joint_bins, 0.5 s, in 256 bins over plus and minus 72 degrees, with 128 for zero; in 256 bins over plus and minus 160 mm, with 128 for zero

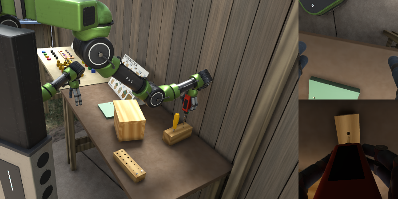R joints 36 44 59 41 -103 94, 628 -531 1067, -1 0 -100, -50 -86 0, 35, tips 0 -25 143, 12 26 146, -12 27 146. L joints -12 3 106 -31 -97 -119, 485 177 975, -10 -9 -99, 53 84 -13, 125, tips 0 72 146, 12 -70 147, -12 -70 147. Torso joints 758. Base. Camera -647 -692 1781, 84 27 -48, 36 -93 11

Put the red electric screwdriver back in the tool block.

128 128 123 128 132 123 40 128 128 128 128 128 128 128 128 128 128 128 128 128 128 128 252 128 128 128 128 128 128 128 128 128 128 128 128 128
